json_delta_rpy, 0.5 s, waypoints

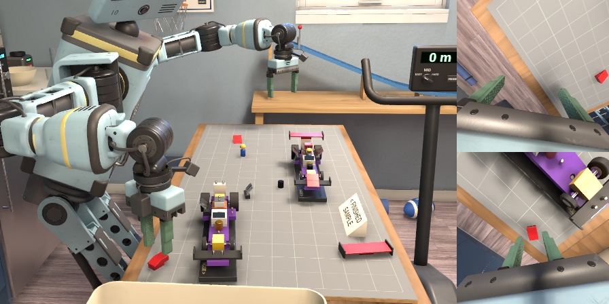R 228 -648 57, 0 0 -100, 76 -65 0, 38. L 604 260 142, 0 0 -100, -80 -60 0, 110. Base. Camera 334 -1452 528, 4 94 -34, 100 -4 -1

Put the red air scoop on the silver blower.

{"right": {"position": {"x": -2.8, "y": -3.8, "z": -6.5}, "rotation": {"roll": 0.0, "pitch": 0.0, "yaw": -1.5}}, "left": {"position": {"x": 0.3, "y": 0.1, "z": 0.3}}}
